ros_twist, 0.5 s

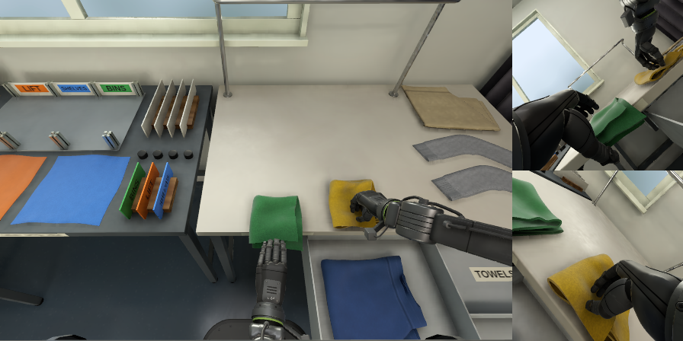R 420 -279 806, 6 0 -100, 98 21 6, 14, tips 13 26 105, 17 52 106, 3 53 106, -10 47 103, -23 48 92. L 295 -55 810, 70 -10 -70, -70 10 -71, 72, tips 13 3 104, 18 -82 105, 3 -82 105, -10 -82 102, -23 -81 89. Base. Head 0 53. Camera 126 -2 1392, 60 0 -80, 0 -100 0

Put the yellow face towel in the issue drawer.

right_twist: {linear: {x: -0.049, y: -0.008, z: 0.001}, angular: {x: 0.00, y: 0.00, z: 0.01}}
right_gripper: {position: 0.010}
right_thumb: {thumb_x: -0.001, thumb_y: 0.003, thumb_z: 0.000}
right_index: {index_x: 0.000, index_y: -0.003, index_z: -0.002}
right_middle: {middle_x: 0.000, middle_y: -0.003, middle_z: -0.001}
right_ring: {ring_x: 0.000, ring_y: -0.004, ring_z: -0.001}
right_little: {little_x: 0.000, little_y: -0.002, little_z: 0.000}
left_twist: {linear: {x: -0.003, y: 0.000, z: -0.017}, angular: {x: -0.02, y: -0.06, z: 0.02}}
left_gripper: {position: 0.072}
left_thumb: {thumb_x: 0.000, thumb_y: 0.000, thumb_z: 0.000}
left_index: {index_x: 0.000, index_y: 0.000, index_z: 0.000}
left_middle: {middle_x: 0.000, middle_y: 0.000, middle_z: 0.000}
left_ring: {ring_x: 0.000, ring_y: 0.000, ring_z: 0.000}
left_little: {little_x: 0.000, little_y: 0.000, little_z: 0.000}
cmd_vel: {linear: {x: 0.000, y: 0.000}, angular: {z: 0.000}}
head: {pan: 0.00, tilt: 0.00}
